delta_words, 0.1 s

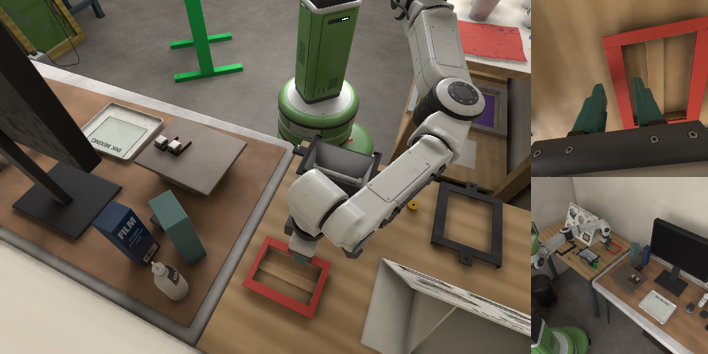R 70 640 254, 0 100 0, -43 0 -90, 36. Base. Camera 692, -2 81 58, 100 3 0

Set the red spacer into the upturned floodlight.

R left 1 down 20 B500500500
